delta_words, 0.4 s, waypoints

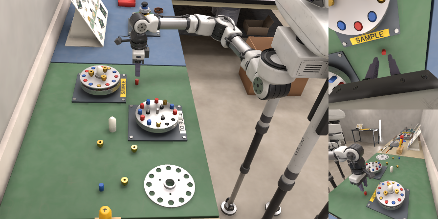R -50 797 1165, 0 100 0, -7 0 100, 27. Base. Camera 1729, 5 65 76, 100 -8 0

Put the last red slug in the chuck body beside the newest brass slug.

R left 2 down 47 away 2 tipaway 0 B500500500
